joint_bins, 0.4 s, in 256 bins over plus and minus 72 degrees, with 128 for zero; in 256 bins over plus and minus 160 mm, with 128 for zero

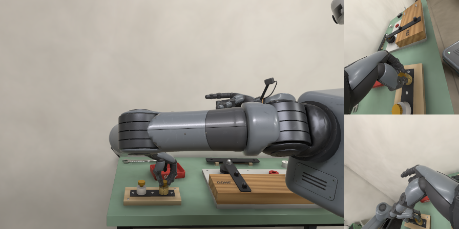R joints 24 27 -48 138 -13 -62 129, 482 66 357, 37 92 -16, 93 -37 0, 71, tips 17 -13 122, 29 105 124, 6 44 75, -13 40 67. L joints 59 69 -80 79 -49 54 95, 551 206 69, 1 1 -100, -7 100 1, 13, tips 19 -33 122, 25 -60 123, 6 -65 124, -14 -43 57. Torso joints 698. Base. Camera -294 729 571, 82 -52 -25, -53 -85 5

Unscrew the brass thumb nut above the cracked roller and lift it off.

129 127 128 128 128 127 128 188 128 128 128 128 128 128 128 128 128 128 128 128 142 144 107 155 101 81 209 1 128 128 127 128 128 128 128 127 128 128 128 128 127 128 128 128
